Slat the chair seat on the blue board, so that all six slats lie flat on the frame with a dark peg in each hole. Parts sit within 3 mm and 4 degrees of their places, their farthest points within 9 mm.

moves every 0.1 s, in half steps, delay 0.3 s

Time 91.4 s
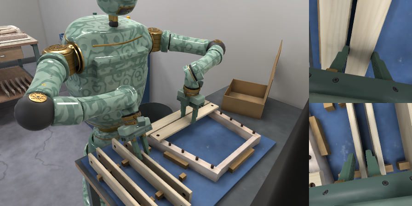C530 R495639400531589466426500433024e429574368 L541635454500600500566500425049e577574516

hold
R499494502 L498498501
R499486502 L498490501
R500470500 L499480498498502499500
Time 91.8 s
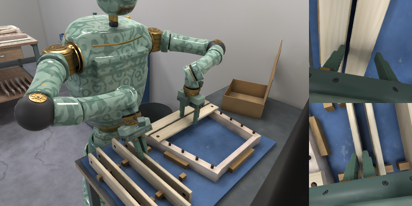C530 R495639400531589466426500433011e429574368 L541635454500600500566500425064e577575516

R500452500 L501470496495504497500
R502440501501498498500 L503464489491508496500
R507436504505496497500 L505462480486514495500
R516446506509492495500 L506464476482518494500
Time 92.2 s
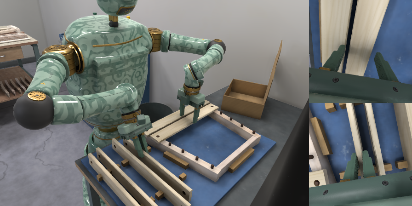C530 R495635400531589467426500433011e428570367 L541632454501600499566499425064e578572516

R525460508512486493500 L507468473480520493500
R532472510518480491500 L508470469479520491500
R537480513522478488500 L506470469480520493500
R539484513522478488500 L504472470478520494500
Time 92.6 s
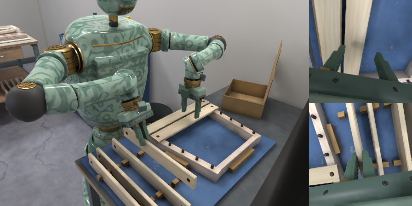C530 R498623401534590473429506430011e425566367 L543624449504599488557488419064e578569518

R539484514522476488500 L507470471477522492500
R539484514524476488500 L507470471477522492500
R539484513524478488500 L506470469478520494500
R537482513524478488500 L504470470480520493500
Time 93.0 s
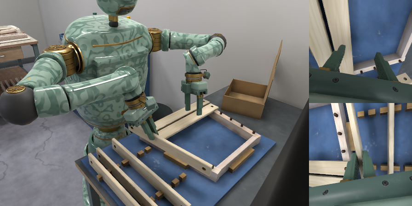C530 R505619403543590492441521422011e421569367 L544619443506596473544473414064e578568520

R537482515524476488500 L505470472480520493500
R537482515521476486500e509514502 L505468472478522494500
R537482515521478486500 L505468472477522492500
R535480514524478488500 L505468472477520492500
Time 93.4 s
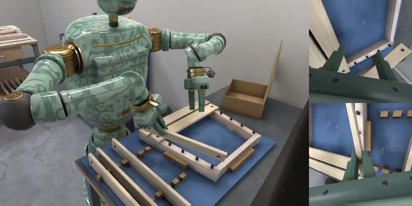C530 R514615407550584519461542418011e421575367 L546611435506589455526455415064e579568523

R534480512524478489500 L504468470478520494500
R532480512522478488500 L505470472480520493500
R528482513520480489500 L504474476482518494500
R521486509514486492500 L502480483486514495500
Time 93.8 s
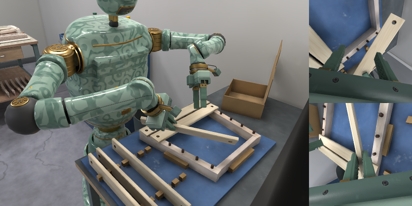C530 R522611410552574543480559422011e425578368 L547604429502580440509440421064e579569526

R514492507509492495500 L501486489491508496500
R507494504505496497500 L498490494494504500500
hold
hold
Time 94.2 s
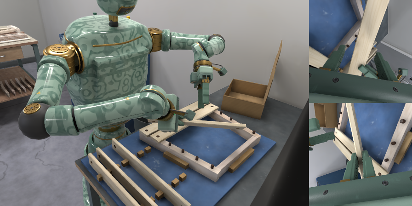C530 R528608412549564559495570429011e430582369 L548599424497572431497430428064e579570527

hold
L495504497
L489512490
L482520480
L476526471
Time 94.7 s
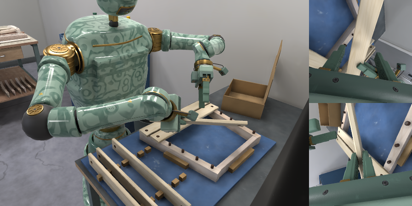C530 R529607412549563560496571430011e430582369 L548599423496571429496429430064e579571527

L475528469500502500500
L478528471
L486522477
L492516486
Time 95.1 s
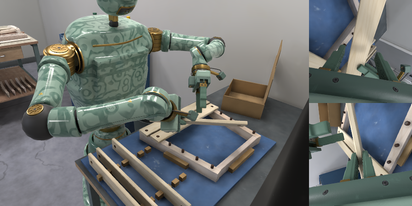C530 R529607412549563560496571430011e430582369 L544603419496571429496429429064e578573522

L496510493
L499504496
hold
hold
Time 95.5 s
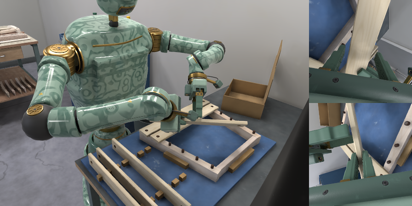C530 R529607412549563560496571430011e431582369 L541609414496571430496429429064e577576516

L500498500499500498474
hold
L498498501500500500500
hold
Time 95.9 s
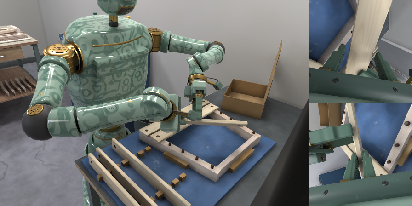C530 R529607412549563560496571430011e430582369 L541609413496571429496429429064e577576515

hold
R500498500499500498500
hold
L499500502
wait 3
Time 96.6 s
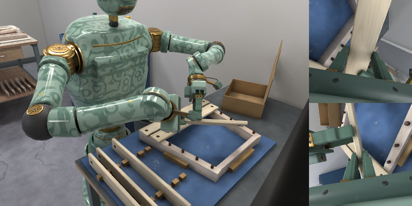C530 R529607412549563560496571429011e430582369 L541609413496571429495429430049e577576515

R500498500500500500513
hold
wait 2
R496496499
R492492494
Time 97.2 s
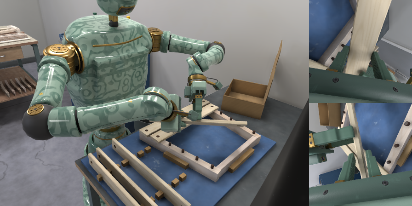C530 R529607412549563560496571429024e431582369 L541609413496571429495429429049e577576515

R483484484498502501500 L502498499500498500500
R471474475496504501500 L506500500502496501500
R456470468493508504500 L515502500509492504500
R447472463486514508500 L525506500514486505500
R440478462482518511500 L534510497518482506500
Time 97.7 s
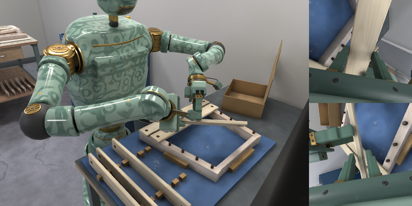C530 R526605409550564559495570429024e427580368 L542609413496571430496430429049e577576515

R437484465480520511500 L543512497522478506500
R440494470478522512500 L545510498525476508500
R448506477476524512500 L543510499525476508500
R455520487476524512500 L543512499525476508500
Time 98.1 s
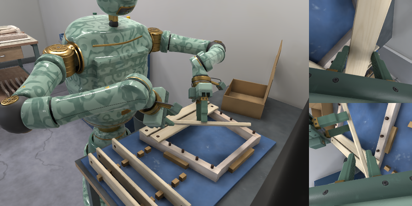C530 R516600402552571548485563424024e417574367 L547611413500577437505437423049e577574513

R463532493476522512500 L543512499525474508500
R468538496477522514500 L543510499525474508500
R470540498477522514500 L543510499524476506500
R468540498476522512500 L543510499522476506500
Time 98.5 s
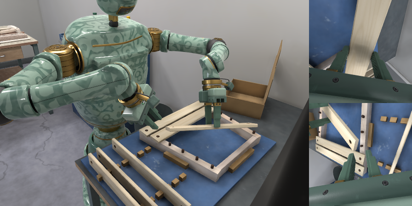C530 R504602396551583522463545419024e406569367 L558614412505589456527456414049e574569505

R468538498476524512500 L543510499523476508500
R468538498476524512500 L543508499525476508500
R469538500476522512500e528490497 L541508499524476506500
R469536500478522512500 L539508500522478506500
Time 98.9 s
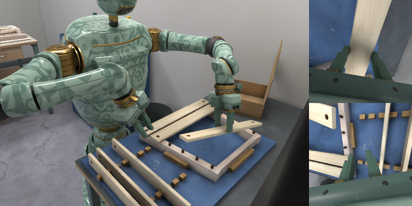C530 R497611395544590499445526420024e407568367 L568617411506596474546475415049e571566496

R473528499480520510500 L535506499520480505500
R479522499486514508500 L527504499516484504500
R484514500491510505500 L516502500509490502500
R490508501495506503500 L509500502504494501500
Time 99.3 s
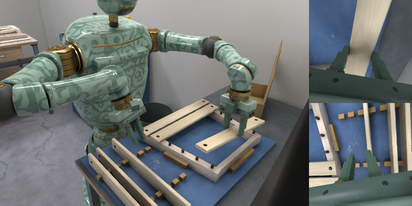C530 R490620395534591476430508429024e413567367 L577620411502600493561494421049e564564485

hold
hold
L500498500
hold
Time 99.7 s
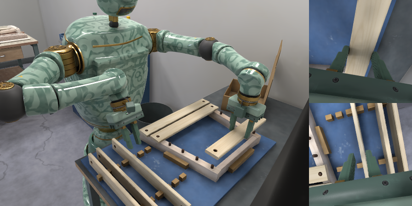C530 R487623395529590468426501433024e415566367 L580620411500600500567500426049e560564481

hold
R501504502 L498506501
R501512502 L498516501
R502522499 L501530502
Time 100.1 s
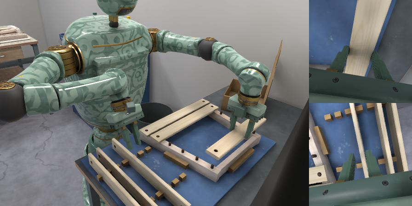C530 R487623395529590468426501433024e415566367 L580620411501600500567500426049e560564480

R501532498501500502500 L501542502
R501540498 L500544500
R501542498502500501500 L498540501
R499538498 L500528500
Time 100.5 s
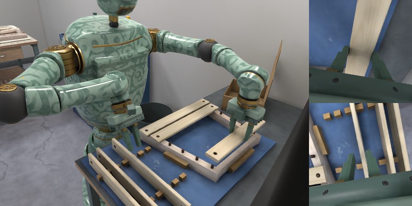C530 R488626395529590468426501433024e416568367 L580624411500600500567500426049e560566480

R500530500 L500520500
R500522500500500500500 L498514501
R500518500 L501516502500500500500
R502512499 L501514502
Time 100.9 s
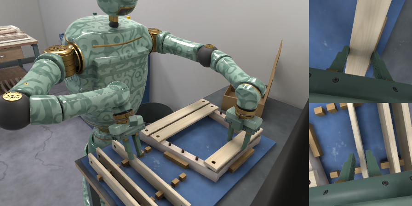C530 R488636394528591470426500433024e417574367 L580634411500600500567500425049e559572480

R500508500 L501510502
hold
hold
hold
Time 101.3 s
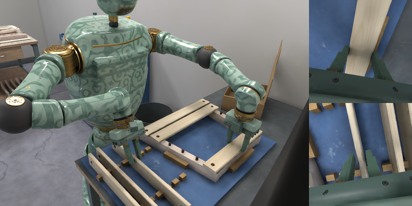C530 R489639394528591470426500433024e417576367 L580636411500600500566500425049e559573480

hold
L500500500
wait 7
R500500500500500500476 L500500500500500500515
hold
hold
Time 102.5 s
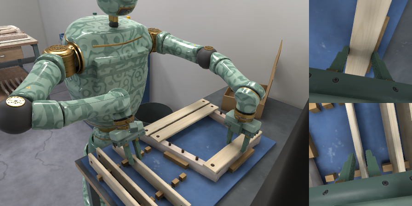C530 R488639394528591470426500433024e417576367 L580636411500600500566500425049e559573480

L498498501
R501496502 L498496501
R501490502 L501492502
R500478500 L501486502
R500458500 L495474503498504499500
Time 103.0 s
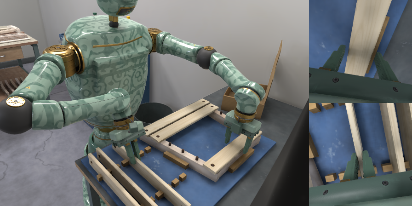C530 R488639394528591470426500433011e417576367 L580636411500600500566500425064e559573479

R501442502 L489464507493506498500
R505438505503496497500 L484460510486510495500
R515440509507492496500 L479460514484516494500
R526452512511488493500 L473464515482520494500
